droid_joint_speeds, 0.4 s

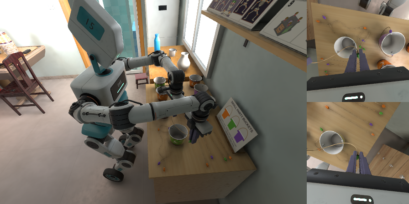R joints 115 20 -120 54 -59 89 -8, 597 -206 192, 0 0 -100, 58 -82 0, 10. L joints 106 0 -91 66 -75 95 -80, 487 -43 191, 1 0 -100, -55 84 0, 10. Torso joints 266. Base. Camera 507 -621 799, -18 72 -67, 98 21 -4

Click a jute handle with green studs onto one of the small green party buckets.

[0.19, 0.11, -0.20, 0.40, 0.14, -0.16, 2.06, 1.00, -0.02, -0.04, 0.11, 0.33, -0.01, 0.00, -1.47, 1.00, 0.000, 0.000, 0.000, 0.000]
